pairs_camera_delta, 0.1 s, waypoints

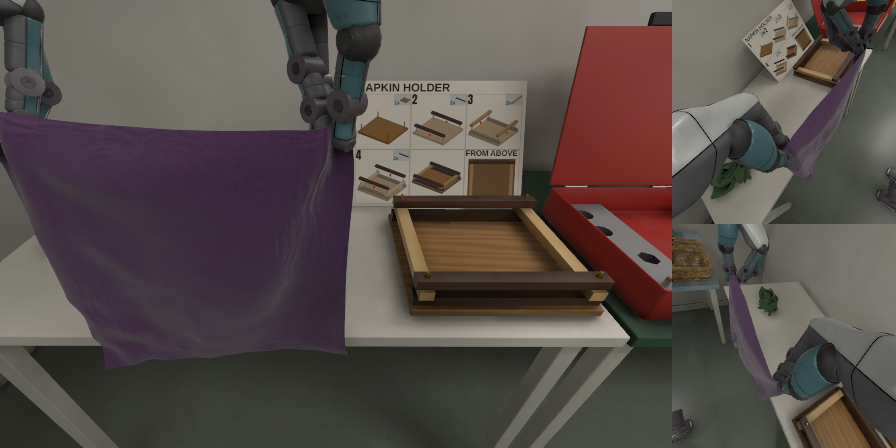R -5 -81 263, 0 93 36, -65 -28 71, 0, tips 18 48 154, 31 58 153, 6 62 155. L -279 -76 268, 1 94 34, -51 30 -81, 0, tips 21 -50 154, 31 -64 155, 6 -63 154. Base. Head 0 35. Camera 433, 0 -81 -58

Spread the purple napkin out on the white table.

R: position x=+0 y=+3 z=+0 rotation rx=-0.8 ry=+0.9 rz=+0.3 thumb thumb_x=+5 thumb_y=+21 thumb_z=-7 index index_x=-1 index_y=-9 index_z=-4 middle middle_x=+1 middle_y=-7 middle_z=-3 | L: position x=-1 y=-1 z=-2 rotation rx=-0.1 ry=-0.3 rz=+0.4 grip=+1 thumb thumb_x=+2 thumb_y=-21 thumb_z=-7 index index_x=-2 index_y=+15 index_z=-6 middle middle_x=+0 middle_y=+5 middle_z=-2 | base forward=+1 left=+0 turn_left=+0.0 | head pan=+1.0 tilt=+0.0
